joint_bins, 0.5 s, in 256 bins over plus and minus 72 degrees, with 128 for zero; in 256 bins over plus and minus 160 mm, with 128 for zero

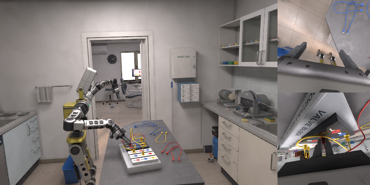R joints 110 103 -120 117 -142 53 63, 424 -539 87, 66 -38 -65, 50 87 0, 11. L joints 132 55 -102 107 109 -96 57, 419 239 288, 24 0 -97, 8 -100 2, 110. Torso joints 472. Base. Camera 270 -1954 679, 17 97 -15, 98 -18 -4

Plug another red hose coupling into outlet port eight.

128 133 135 135 133 135 122 52 128 128 128 128 128 128 128 255 128 128 128 128
